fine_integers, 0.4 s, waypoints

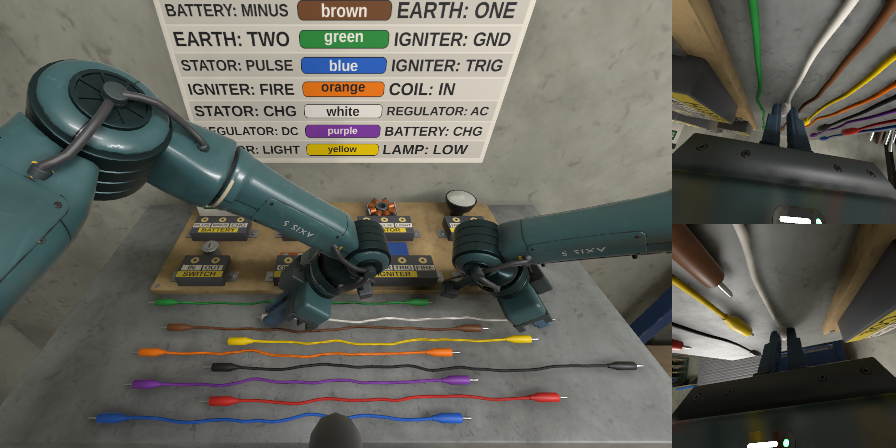R 416 -330 16, -1 -68 -73, 100 -2 0, 10. L 419 103 16, 1 68 -73, -100 2 0, 10. Base. Head 0 40. Camera 114 0 466, 76 0 -64, 0 -100 0
41554,-33050,1612,17993,17715,-7078,986,41948,10310,1560,-17692,17957,6942,986,0,0,0,-9,7006

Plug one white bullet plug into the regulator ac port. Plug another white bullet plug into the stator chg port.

44494,-30009,9522,21630,17411,-3279,42,44944,9850,9319,-21943,15929,2961,0,7,-8,-4,-10,7002
